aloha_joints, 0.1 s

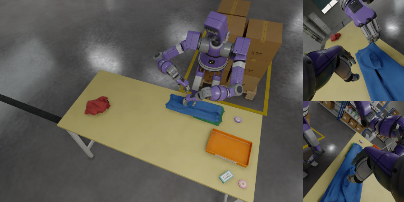R joints 61 55 -28 122 95 -85 -39, 386 -160 152, 0 0 -100, 0 100 0, 37, tips 15 21 124, 21 72 125, 4 73 125, -13 73 122. L joints 86 11 -48 82 73 -86 -35, 516 -67 152, 0 0 -100, 0 100 0, 36, tips 15 -21 124, 21 -72 125, 4 -72 125, -12 -73 122. Torso joints 422. Base. Camera 1453 47 1432, -54 -26 -80, -37 93 -5
[1.497, 0.187, -0.837, 1.431, 1.281, -1.496, -0.613, 0.37, 0.015, -0.021, 0.124, 0.021, -0.072, 0.125, 0.004, -0.072, 0.125, -0.012, -0.073, 0.122, 1.067, 0.959, -0.496, 2.128, 1.653, -1.486, -0.688, 0.38, 0.015, 0.021, 0.124, 0.021, 0.072, 0.125, 0.004, 0.073, 0.125, -0.013, 0.073, 0.122, 0.422, 0.000, 0.000, 0.000]

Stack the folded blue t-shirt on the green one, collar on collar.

[1.508, 0.143, -0.850, 1.396, 1.261, -1.480, -0.605, 0.38, 0.015, -0.021, 0.124, 0.021, -0.072, 0.125, 0.004, -0.072, 0.125, -0.012, -0.073, 0.122, 1.032, 1.019, -0.453, 2.098, 1.703, -1.488, -0.762, 0.38, 0.015, 0.020, 0.124, 0.021, 0.073, 0.125, 0.004, 0.073, 0.125, -0.013, 0.073, 0.122, 0.422, 0.000, 0.000, 0.000]
